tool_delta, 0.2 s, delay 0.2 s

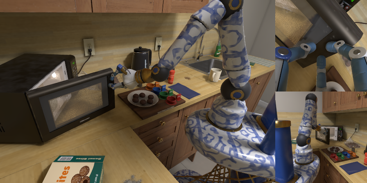R -104 345 685, -80 42 42, 41 -12 90, 22, tips 0 -19 146, 16 9 146, -16 10 147. Base. Camera 543, 2 49 87, 100 -4 0

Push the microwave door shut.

R535535593513503469499t500500500i500500500m500500499 B500500500
